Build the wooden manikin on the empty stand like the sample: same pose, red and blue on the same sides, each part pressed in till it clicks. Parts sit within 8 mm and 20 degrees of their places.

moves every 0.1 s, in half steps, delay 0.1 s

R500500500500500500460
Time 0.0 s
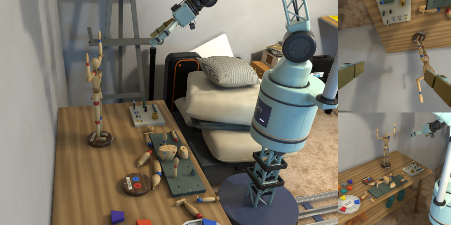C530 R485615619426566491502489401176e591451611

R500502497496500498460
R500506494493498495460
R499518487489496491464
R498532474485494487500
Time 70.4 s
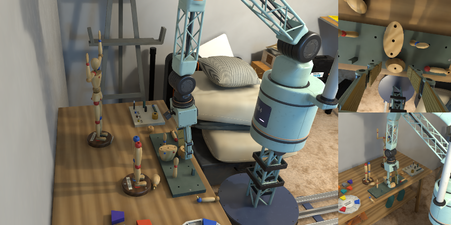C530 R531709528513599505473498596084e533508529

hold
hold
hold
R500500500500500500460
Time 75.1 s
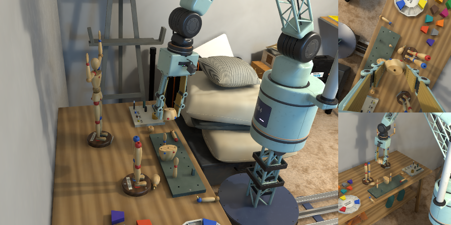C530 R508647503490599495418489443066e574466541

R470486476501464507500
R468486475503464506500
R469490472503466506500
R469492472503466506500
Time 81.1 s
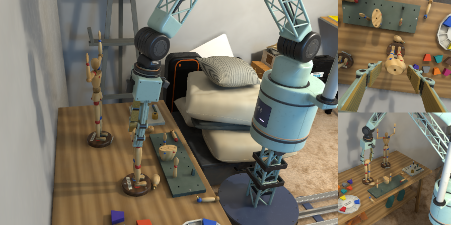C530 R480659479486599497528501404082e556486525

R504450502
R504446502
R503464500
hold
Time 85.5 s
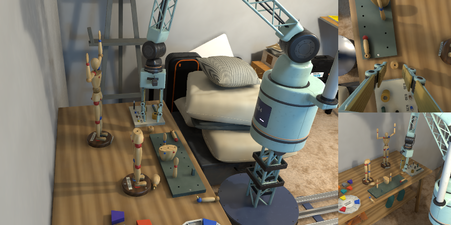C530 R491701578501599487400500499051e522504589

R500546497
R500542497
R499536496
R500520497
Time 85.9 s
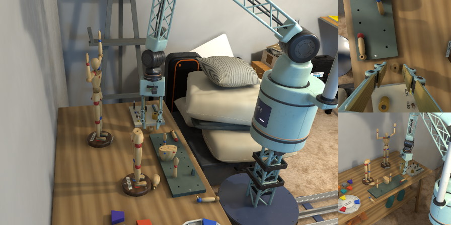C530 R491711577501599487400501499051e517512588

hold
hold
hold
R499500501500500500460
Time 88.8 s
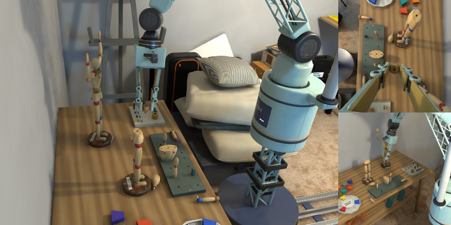C530 R486653524498598480402495483033e553475562

R490450406499492501500
R491454405499492501500
R491460402500492500500
R488468402500492500500
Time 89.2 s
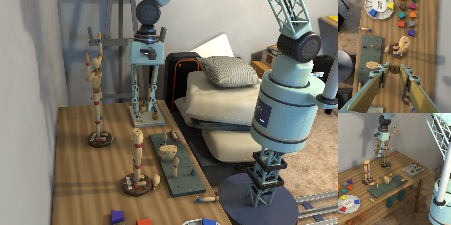C530 R484642504499598481403494477033e559473552

R490480403501494499500
R492492409504496499500
R493514433507498496500
R495532462506500495500
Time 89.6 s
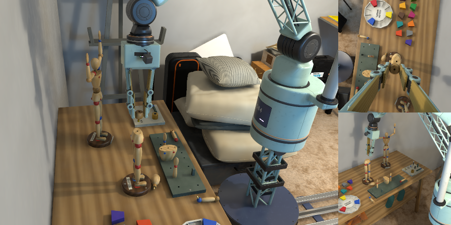C530 R482638484502599486404498473033e559476540

R496526484
hold
R503496503499500501500
hold
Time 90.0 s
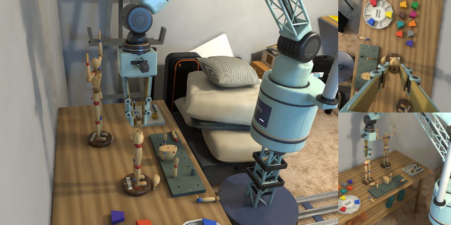C530 R482642480504599487404500473033e556482535

hold
R496508498501500499500
R496514496502500496500
R496518496
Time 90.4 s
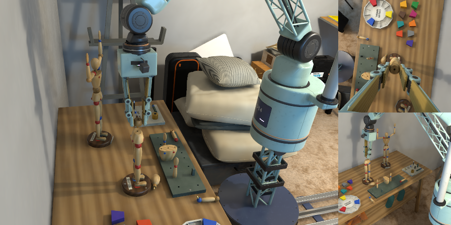C530 R481643480504599488404501473033e556482534

R500518500
R500518500
R500516500
R500516500
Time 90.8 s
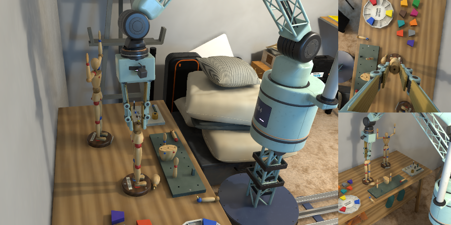C530 R481647480506599488404502473033e553485533

R500516500
R500516500
R500520500
R500524500
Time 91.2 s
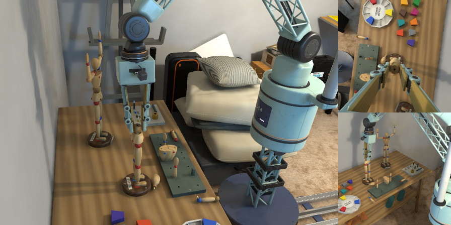C530 R481649480506599488404502473033e552486533

R500528500
hold
hold
hold
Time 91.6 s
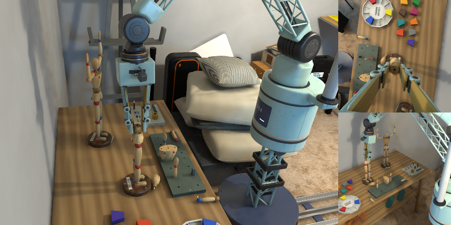C530 R481650480506599488404502473033e552486532

R499514499
R499506499
R500500500
R499496501
hold
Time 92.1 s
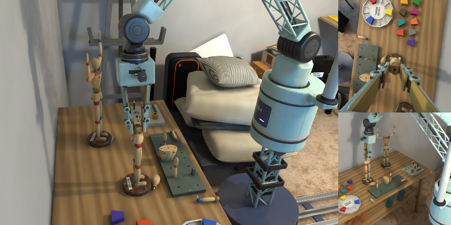C530 R481650480506599488404502473033e552486532

hold
R499496499500500500516
hold
R499496501
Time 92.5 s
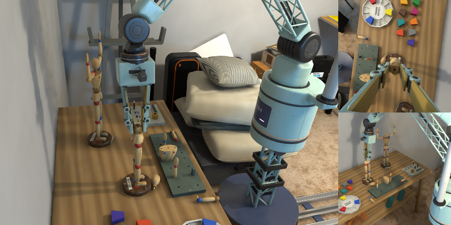C530 R481650480506599488404502474038e552486532

hold
hold
hold
R500482500500500500540
R500460503500498500540
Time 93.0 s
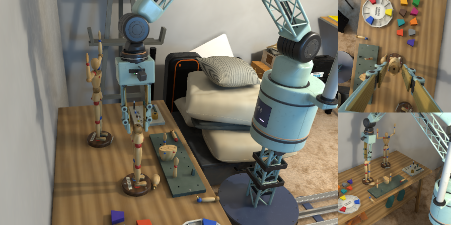C530 R481650480506599488404502473049e552486533

R506442516496498504540
R516444532490500507540
R535480552490500507531
R548524564490500504500
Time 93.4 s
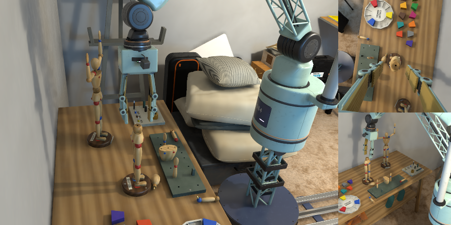C530 R482639484503599485404498473082e558478538

R551556564494502500500
R551564564497502497500
R547568557
R546572556503500497500
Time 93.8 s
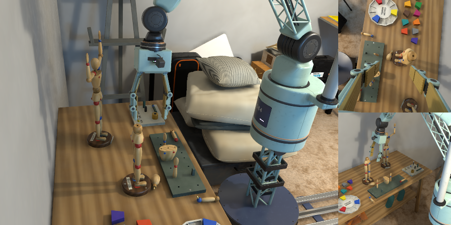C530 R493648497500598479404495474098e560474546

R544574554504502496500
R543578550506502495500
R542580548507500496500
R539580545509500498500
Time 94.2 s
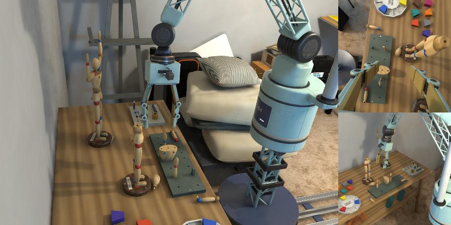C530 R502665509502598480403497475098e553478548

R536582543509498498500
R531580534509498498500
R523568522507498499500
R516550512506498500500
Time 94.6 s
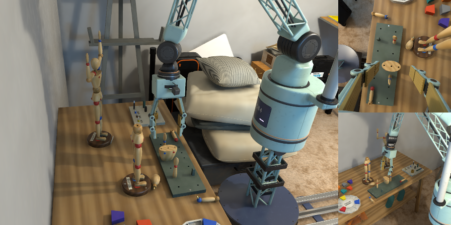C530 R510682518504599485403499474098e544488546

R505528506
R501508501
hold
hold
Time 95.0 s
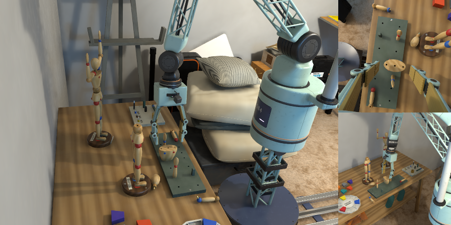C530 R512689520504599487404500473098e540493544

R500518497
R499534496
R499546493
R502548496
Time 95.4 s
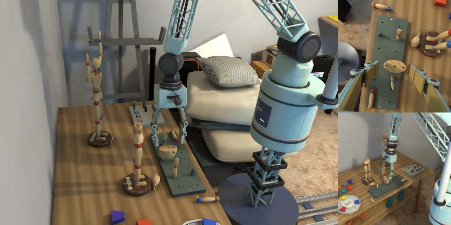C530 R512693519504599487404500473098e538495542

R502544496
R500536497
R500518497
R499506499
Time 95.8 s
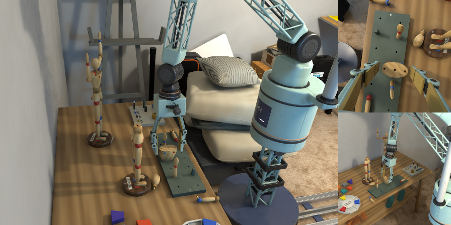C530 R512702518504599487404500473098e533503539

hold
hold
R500500500500500500460
R500500500500500500460
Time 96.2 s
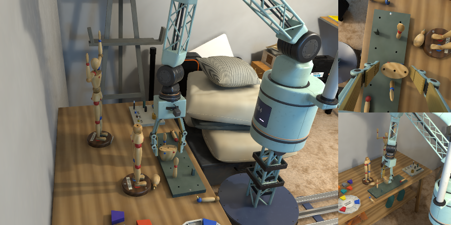C530 R512703518504599487404500473098e532504539

R500500500500500500460
R500498500500500500460
R500498500500500500460
R500500500500500500490
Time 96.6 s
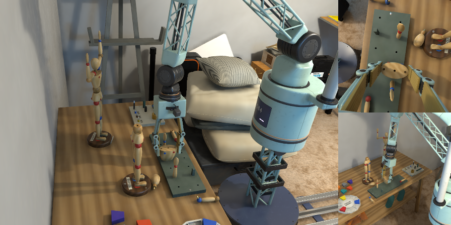C530 R512703518504599487404500473081e532504539

R500500500500500500490
R500500500500500500490
hold
hold
hold
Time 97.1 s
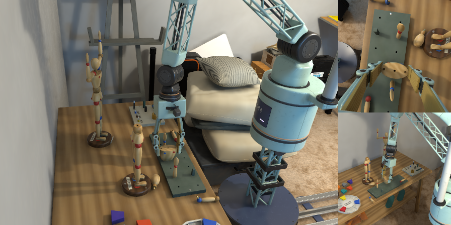C530 R512703518504599487404500473081e532504539

hold
hold
R500484500
R500466500
R500450500500506500500
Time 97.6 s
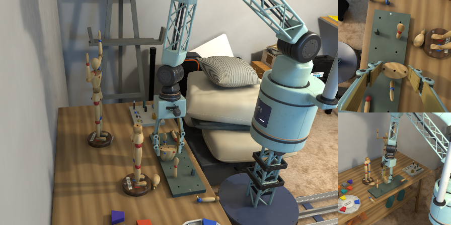C530 R512702518504599487404500473081e533503539

R497442497499514499500
R492430488497524497500
R487420482496530498500
R481416477494532497500
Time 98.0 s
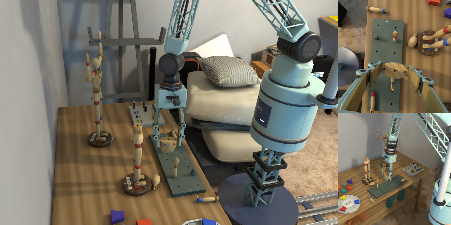C530 R511689517502599486401500483081e541493542

R477418472494534497500
R474420466494536497500
R473420465496534498500
R470422465496534498500
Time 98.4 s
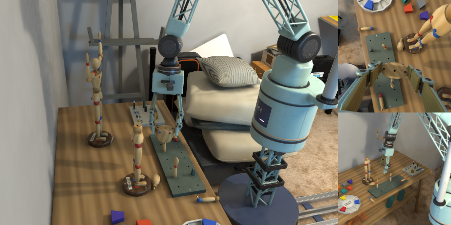C530 R507671511500598482400501510081e552481546

R472426463497534497500
R470428462497534497500
R472432463497534497500
R470434462497536500500
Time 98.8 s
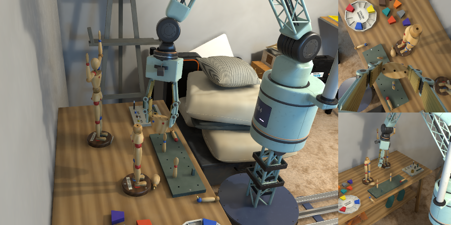C530 R500655503497598481406503535081e561473546

R469436461497536500500
R472440463499534499500
R470444465499534499500
R470448462500534500500
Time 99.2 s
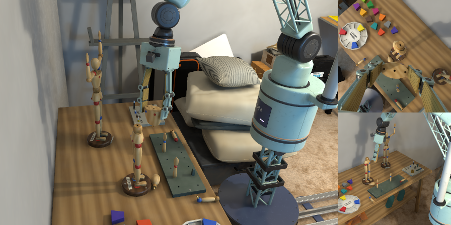C530 R494641495493598482419505558081e568468546

R472452463501534499500
R473458465503536500500
R474464469501536501500
R476470471501534501500
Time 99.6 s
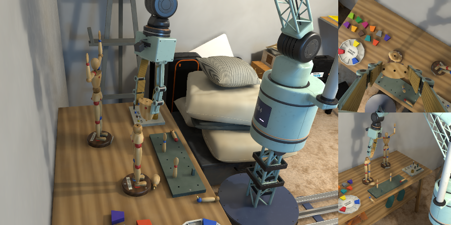C530 R488630488490599486437505578081e572467543

R477478472503534500500
R481490477504532499500
R487500482506530500500
R492510488506524500500
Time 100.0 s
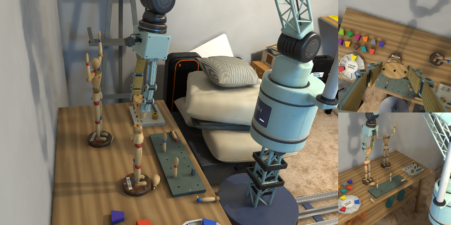C530 R483625482488599492459503591081e572469538

R496516493503518500500
R497512500503510500500
R499502501500502500500
hold
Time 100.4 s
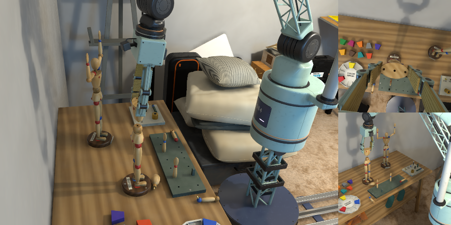C530 R482628480487599497473500596081e570471534

hold
R500508497
R499514499500502500500
R499518499
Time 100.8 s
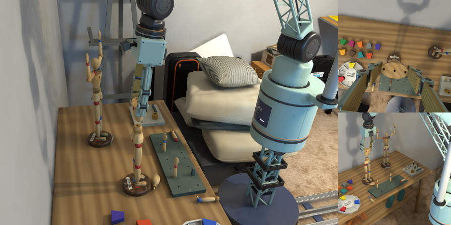C530 R482628480488599496472500596081e570471534

R500516500
R500516500500500503500
R500516500
R500516500
